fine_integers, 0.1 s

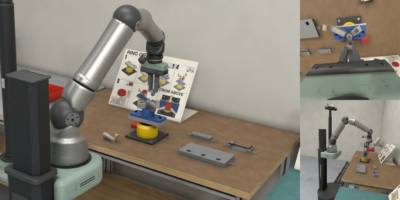R 581 1 1059, 0 0 -100, -1 100 0, 15. Base. Camera -1106 -1050 1691, 80 50 -32, 55 -84 4
58125,90,105929,207,-31376,-67,1493,0,0,0

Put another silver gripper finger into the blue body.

58216,149,104896,259,-31388,-28,0,6,11,0
